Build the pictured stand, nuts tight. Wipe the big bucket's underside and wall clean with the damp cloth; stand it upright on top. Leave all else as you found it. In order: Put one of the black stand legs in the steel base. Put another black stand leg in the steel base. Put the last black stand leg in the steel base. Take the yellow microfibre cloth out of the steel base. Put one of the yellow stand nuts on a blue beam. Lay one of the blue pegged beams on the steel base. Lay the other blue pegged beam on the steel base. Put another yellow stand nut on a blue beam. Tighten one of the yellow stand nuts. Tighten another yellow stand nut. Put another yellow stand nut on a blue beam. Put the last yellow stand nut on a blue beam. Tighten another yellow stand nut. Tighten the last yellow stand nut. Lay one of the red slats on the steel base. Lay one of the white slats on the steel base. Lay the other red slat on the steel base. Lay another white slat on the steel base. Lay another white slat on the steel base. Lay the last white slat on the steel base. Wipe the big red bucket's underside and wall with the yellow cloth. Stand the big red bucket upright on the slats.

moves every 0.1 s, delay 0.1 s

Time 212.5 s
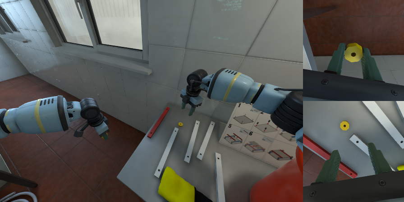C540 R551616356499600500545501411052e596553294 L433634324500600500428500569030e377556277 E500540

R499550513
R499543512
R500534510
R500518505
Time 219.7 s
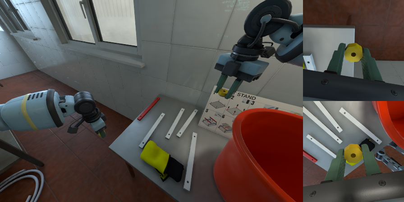C540 R564560325499600500545501411031e617527274 L433624322500600499428501569030e374553276 E500540

B485478503
B484476503
B482474503
B481472504
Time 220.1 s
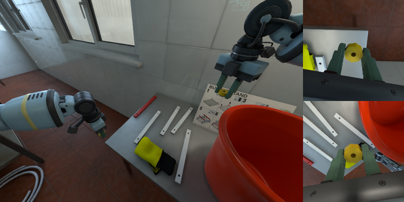C540 R564560325499600500545501411031e617527275 L433624322500600499428501569030e374553276 E500540

B480471504
B479469505
B478468505
B477466505
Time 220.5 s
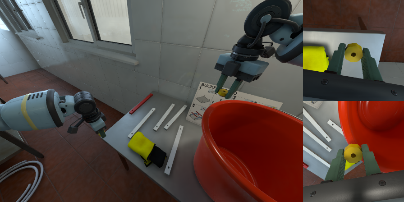C540 R564560325499600500545501411031e616527275 L433624322500600499428501569030e373553276 E500540

B476465505
B476464505
B475463505
B474462505
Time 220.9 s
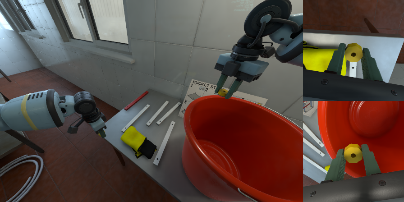C540 R564560325499600500545501411031e616527275 L433624322500600499428501569030e373553277 E500540

B474462505
B474461506
B473461506
B473461506
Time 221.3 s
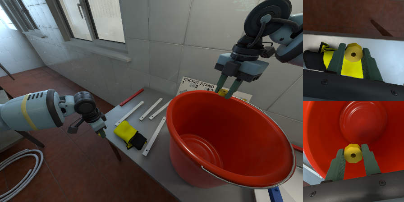C540 R564560325499600500545501411031e618527274 L433624322500600499428501569030e375553275 E500540

B473460505
B473460505
L500500500 B473460506
B473460506
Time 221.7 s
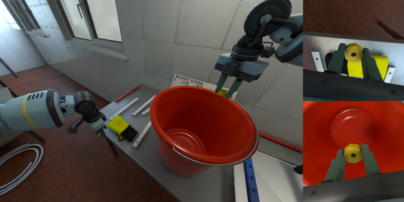C540 R564560325499600500545501411031e618527274 L433624322500600499428501569030e375553275 E500540

B474461505
B474462505
B474462506
B475464506
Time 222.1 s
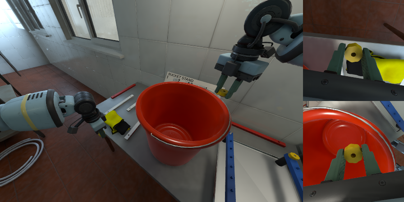C540 R564560325499600500545501411031e616527275 L433624322500600499428501569030e373553277 E500540

B476464505
B476465505
B477466505
B478467504
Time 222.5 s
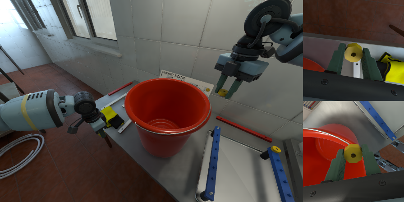C540 R564560325499600500545501411031e616527275 L433624322500600499428501569030e373553276 E500540

B479469504
B480470504
B481472504
B482474504
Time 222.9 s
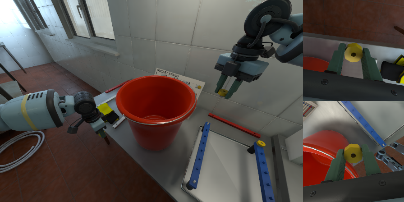C540 R564560325499600500545501411031e618527274 L433624322500600499428500569030e375553275 E500540

B483476504
B484477503
B486479503
B487481503
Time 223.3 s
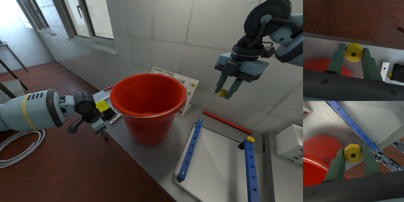C540 R564560325499600500545501411031e617527275 L433624322500600499428501569030e374553276 E500540

B489484502
B490486502
B492488502
B493490502
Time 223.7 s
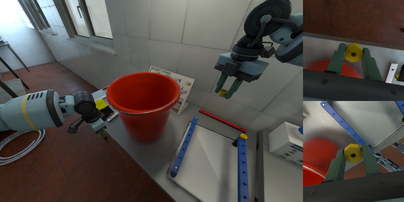C540 R564560325499600500545501411031e617527275 L433624322500600499428501569030e374553276 E500540

B495492501
B496494500
hold
hold
